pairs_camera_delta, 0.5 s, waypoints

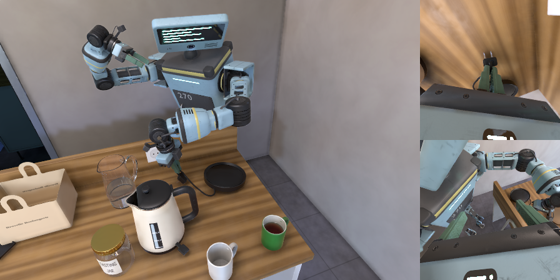R -297 -343 1066, 85 47 24, 3 40 -92, 110. L -133 121 987, 24 74 63, 37 -67 64, 4. Camera 1626, -5 -83 -56

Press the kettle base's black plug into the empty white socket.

R: position x=+0 y=+0 z=+0 | L: position x=+13 y=+9 z=-1 rotation rx=+0.0 ry=+0.0 rz=+0.0 grip=-4
